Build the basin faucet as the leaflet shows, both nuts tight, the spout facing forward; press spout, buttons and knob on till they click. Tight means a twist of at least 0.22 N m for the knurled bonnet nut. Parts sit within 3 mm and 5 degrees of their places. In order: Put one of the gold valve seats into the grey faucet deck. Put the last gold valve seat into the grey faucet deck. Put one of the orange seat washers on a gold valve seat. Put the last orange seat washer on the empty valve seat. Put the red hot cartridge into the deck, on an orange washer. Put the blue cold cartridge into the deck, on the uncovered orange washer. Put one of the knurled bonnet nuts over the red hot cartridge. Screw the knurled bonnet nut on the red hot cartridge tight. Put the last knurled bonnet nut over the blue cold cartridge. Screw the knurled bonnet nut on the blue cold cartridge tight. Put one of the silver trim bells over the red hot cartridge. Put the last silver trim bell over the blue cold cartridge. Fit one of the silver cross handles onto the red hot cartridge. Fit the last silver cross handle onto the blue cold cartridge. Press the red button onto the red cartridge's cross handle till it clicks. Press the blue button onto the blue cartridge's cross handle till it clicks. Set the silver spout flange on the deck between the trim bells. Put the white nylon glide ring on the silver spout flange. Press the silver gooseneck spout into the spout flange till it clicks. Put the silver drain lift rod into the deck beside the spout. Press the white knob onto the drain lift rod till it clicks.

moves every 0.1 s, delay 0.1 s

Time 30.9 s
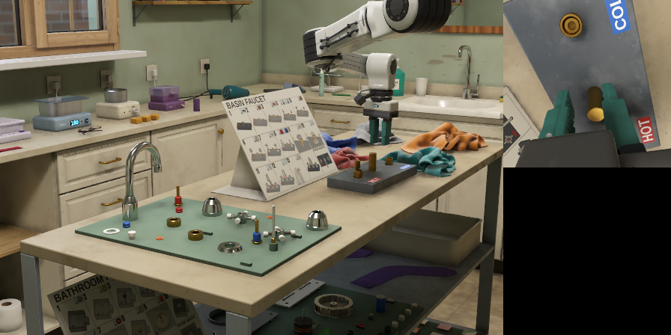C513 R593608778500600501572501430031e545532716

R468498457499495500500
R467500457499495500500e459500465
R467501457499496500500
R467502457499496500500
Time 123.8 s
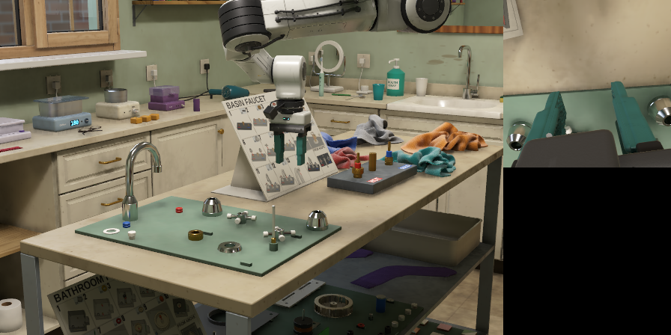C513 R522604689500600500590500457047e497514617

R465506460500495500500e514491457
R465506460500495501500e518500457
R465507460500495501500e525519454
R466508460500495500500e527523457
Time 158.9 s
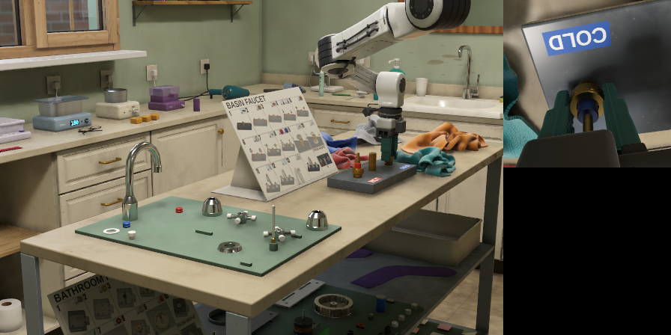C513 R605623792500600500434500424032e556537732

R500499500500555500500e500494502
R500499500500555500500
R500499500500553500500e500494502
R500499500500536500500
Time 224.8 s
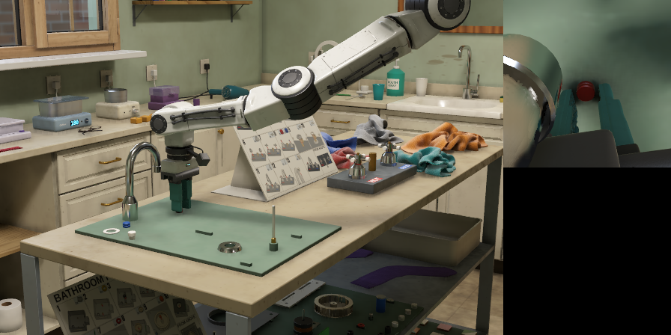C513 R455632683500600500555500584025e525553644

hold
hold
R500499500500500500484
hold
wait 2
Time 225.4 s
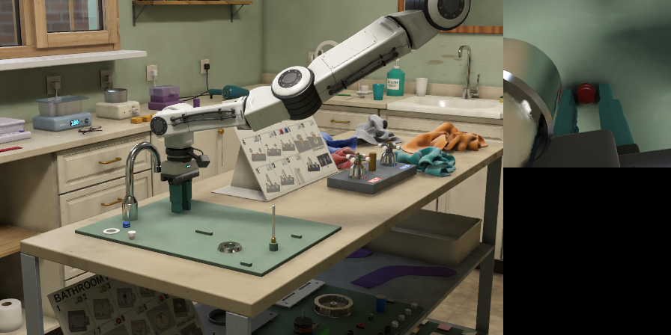C513 R455632683500600500555500584025e525553645

hold
hold
hold
hold
R502492501e500496493
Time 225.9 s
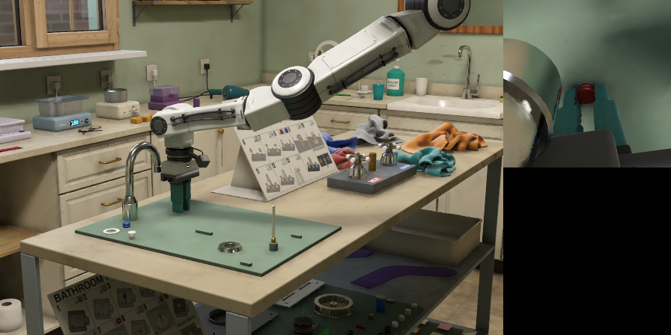C513 R455632683500600500555500584017e525553645

R504484502500501500500
R513478507500503500500
R524477514500506500500
R535479520500510500500
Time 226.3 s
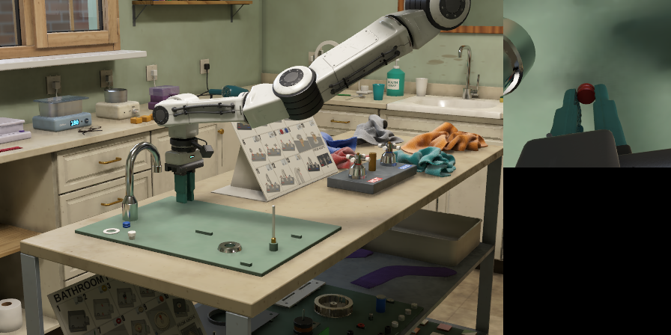C513 R459625686500600500557500582017e526552640

R541481524500513499500
R544483527500515499500
R545484527500516499500e506505493
R546486527500517499500e504504495
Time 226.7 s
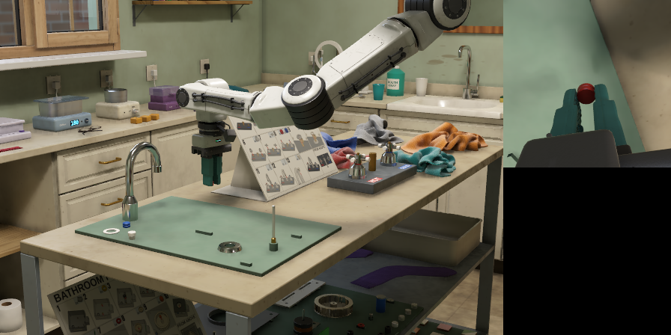C513 R476617696499600500572501569017e530556634

R547487527500517499500e503504499
R547488527500517499500
R546488527500517499500
R546489528500517499500
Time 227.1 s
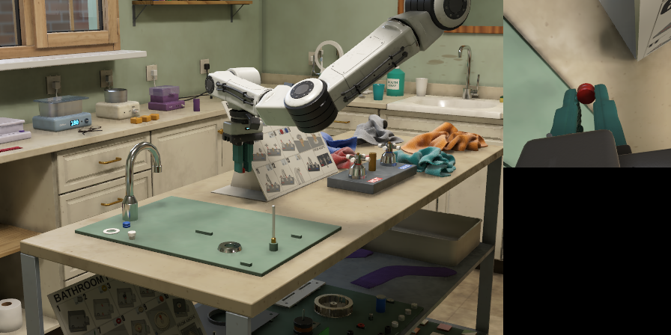C513 R496612708499600500587501549017e532558633

R546489528500517499500
R547490527500517500500
R546491527500517500500e493497518
R546492528500517499500e486487520
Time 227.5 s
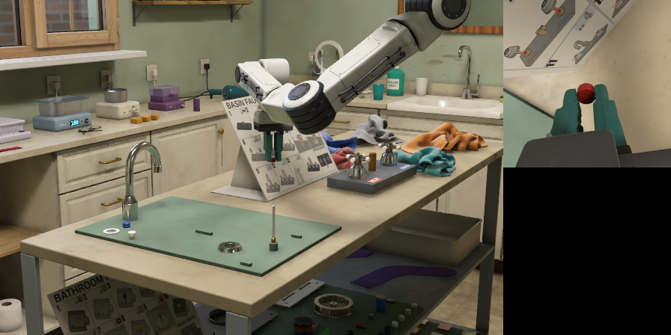C513 R516607719499600500597501525017e531560638

R546492528500517499500e486488524
R546492527500517500500
R547493527500517500500e491492532
R546494527500517500500e489486536
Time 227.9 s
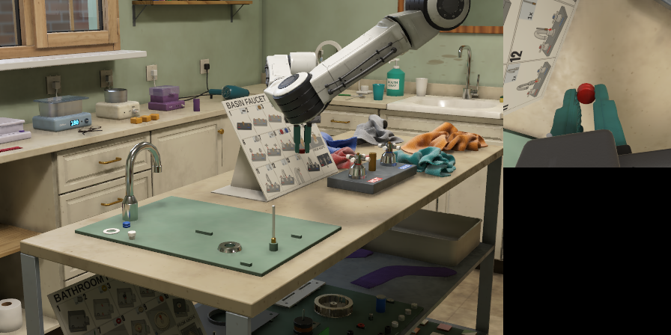C513 R536604731500600500600500499017e527556648

R546495527500517499500e493490539
R547496528500517499500
R547496528500517499500
R547498527501516500500
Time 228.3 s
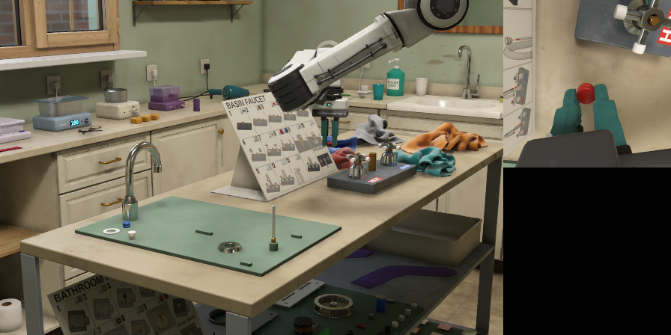C513 R556602743500600499596500473017e524552666

R547500527501516500500
R547501527500517500500
R546502527500517500500
R546504527501517500500e518497545
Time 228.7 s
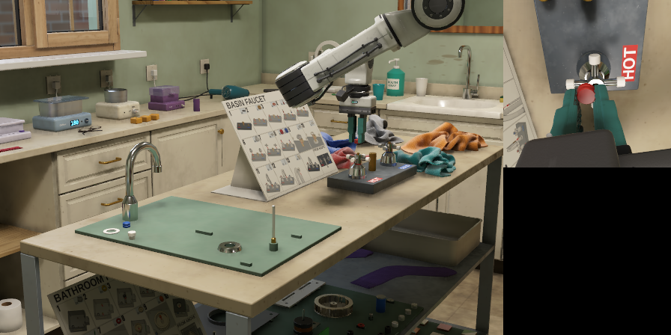C513 R577602755500600499587500450017e528553686

R545506527501516500500e521497543
R540506524500514499500e522498537
R534505520500511499500e520498530
R525503515501508500500
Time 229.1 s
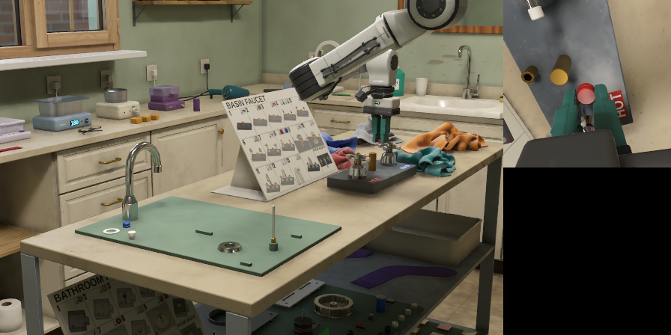C513 R595604766500600499573499432017e538551705

R517500510501505500500
R509499504
R503499501
hold
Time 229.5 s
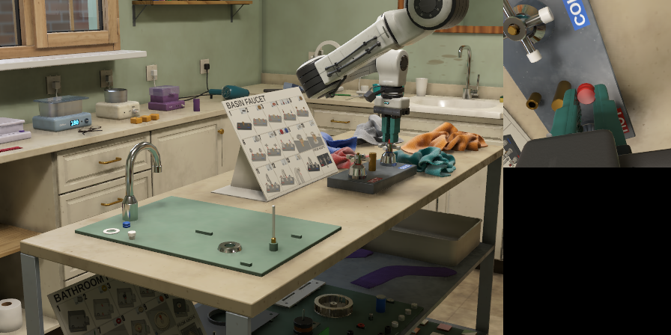C513 R601605770500600500569500427017e543551712

hold
B501501500
B505506500
B513516500
B521526500
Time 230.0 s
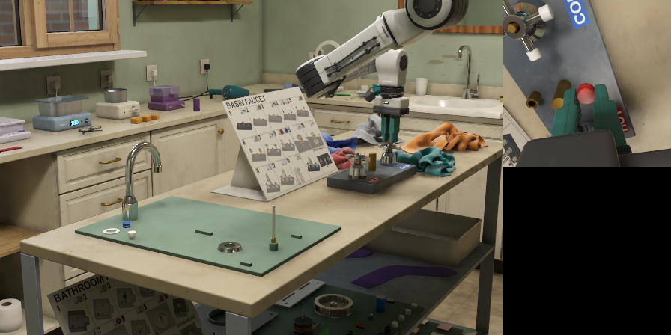C513 R600605769500600500569500427017e541551711

B527533500
B529536500
B528535500
B525531500
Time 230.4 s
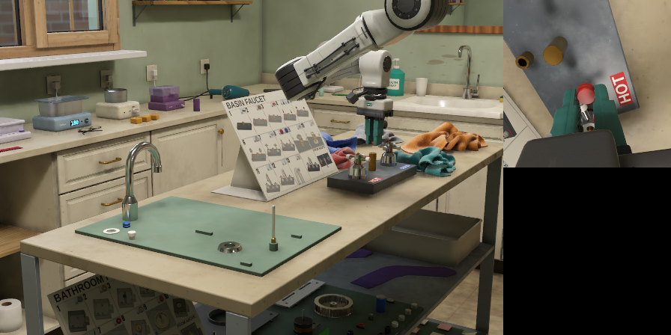C513 R585605759500600500569500427017e527551700

B519523500
B510512500
hold
hold
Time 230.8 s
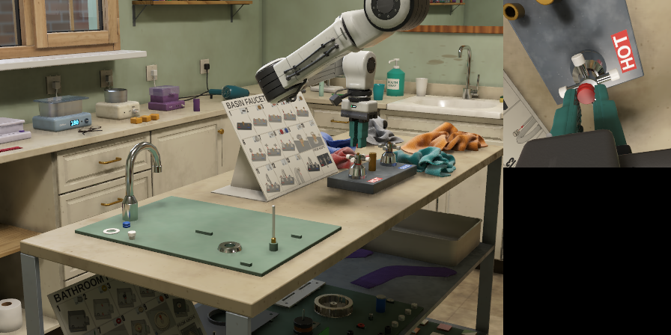C513 R575605751500600500569500427017e516551693

hold
hold
R500500500
hold
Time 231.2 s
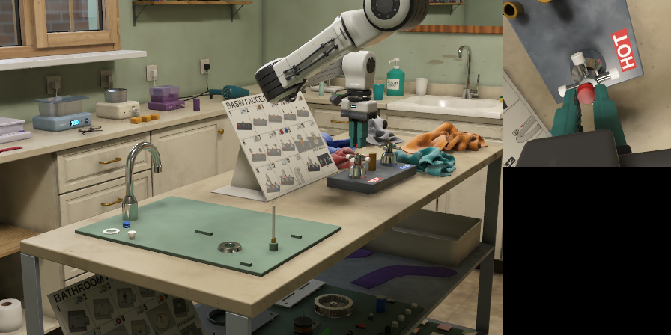C513 R575605751500600500569500427017e516551693

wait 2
R500501499
R499503498
R498503497
R498503496
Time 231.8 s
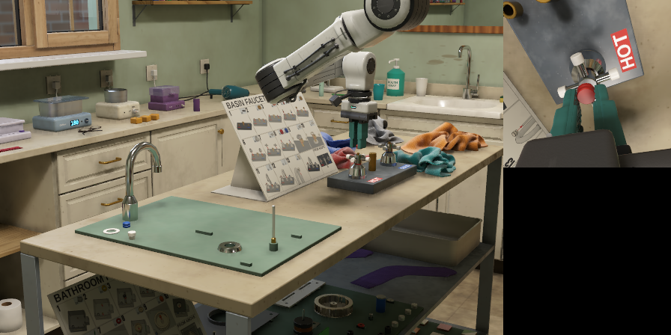C513 R575605751500600500569500427017e516551692

R498504497
R499504499
R500503500
R500502500
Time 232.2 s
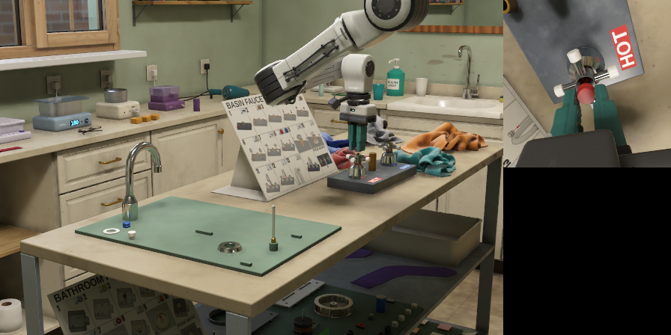C513 R574607750500600500569500427017e516552691

R500503500
R500503500
R500503500
R500503500
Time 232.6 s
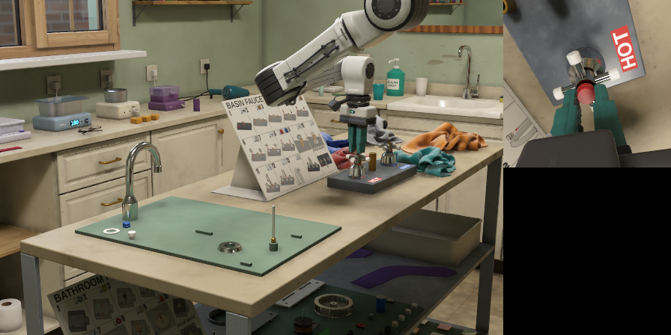C513 R574609750500600500569500427017e516553691

R500503500
R500503500
R500504500
R500506500
R500507500
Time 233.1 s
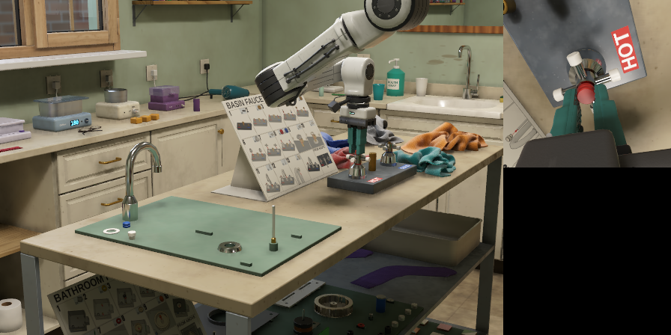C513 R574609750500600500569500427017e516553690

R500500500
hold
hold
hold
hold
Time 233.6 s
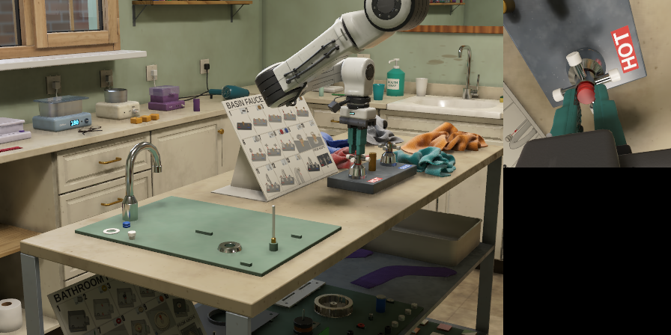C513 R574609750500600500569500427017e516553691

hold
hold
R500499500
hold
R500498500
hold
hold
R500500500
hold
hold
hold
R500500500500500500513
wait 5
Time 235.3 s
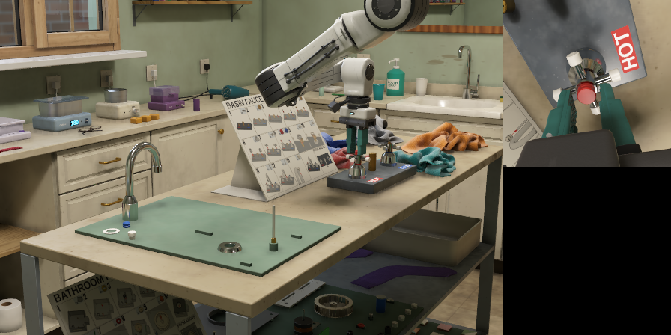C513 R574609750500600500569500427030e516553690

hold
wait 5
R499492499500500500495
R497483497500499500500
R488480492500498500500
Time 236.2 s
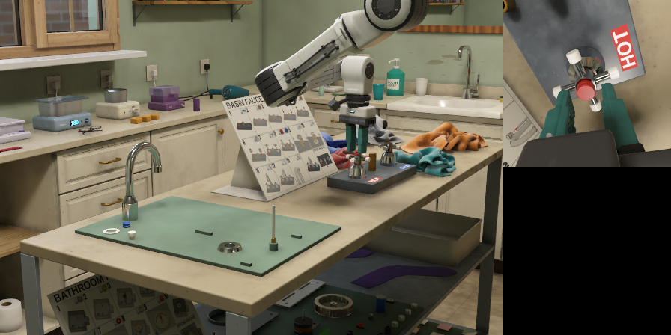C513 R574607749500600500569500427030e516553690

R478482485500496500500
R468487478500493500500
R462491472499491500500
R458494469499489500500e476499456
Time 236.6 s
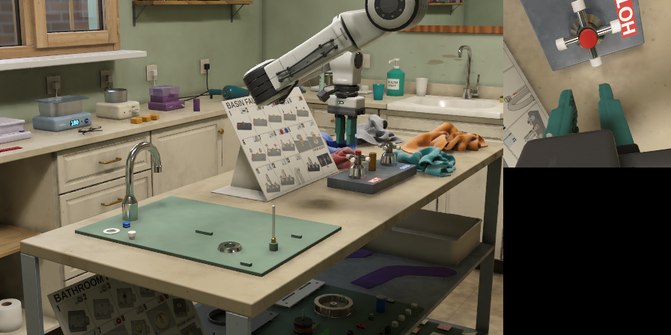C513 R563600742500600500574500433025e509551683

R457496468500488500500e478498453
R457497468500487500500e478491453
R458498469499487500500e479485454
R457499469499487500500e484487453
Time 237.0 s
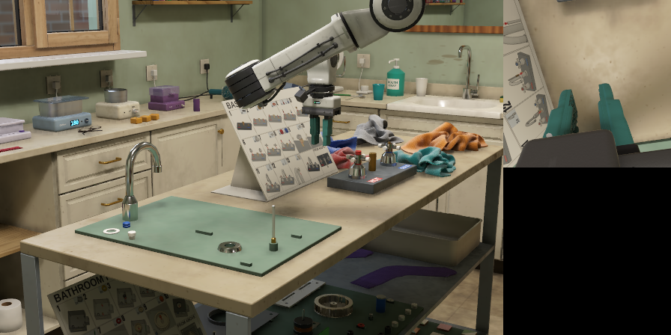C513 R544599728500600500586500448025e499550662

R457499468500487500500e490493450
R458499468500487500500
R457500468499487501500
R457500468499487501500
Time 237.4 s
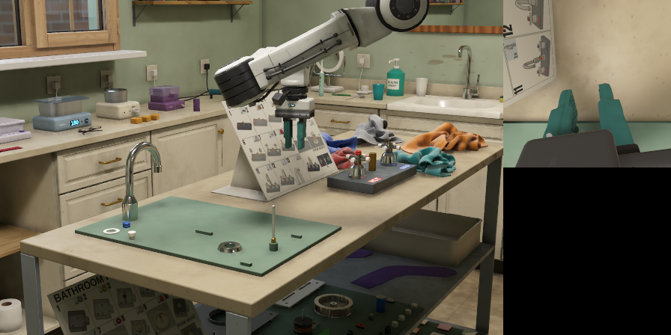C513 R525599714500600500594500466025e494546640

R457500468500487500500
R457500469500487500500
R457500469500487500500e506492462
R457501469500487500500
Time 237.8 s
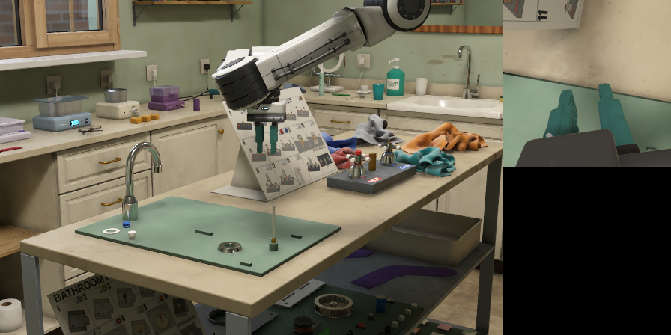C513 R507599701500600500599500485025e495545621

R457501468499487500500
R457501469499487501500
R457501469500487501500
R457501469500487500500
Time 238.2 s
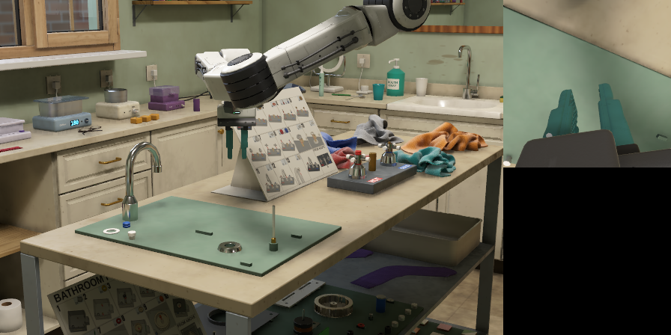C513 R488599687500600500600500505025e499542607

R456502470500487500500e506495483
R456502470500487501500e504493486
R456502470500486501500e503494490
R456503471500486500500e501496495
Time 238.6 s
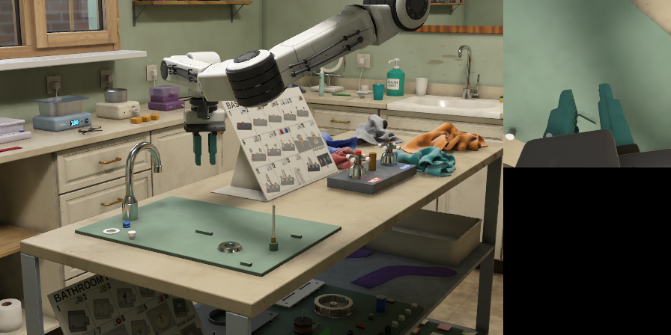C513 R469600674500600500597500525025e502540599

R456505472500487500500e501502499
R455507472500487501500e500503502
R455508473500487501500
R455511475500487501500
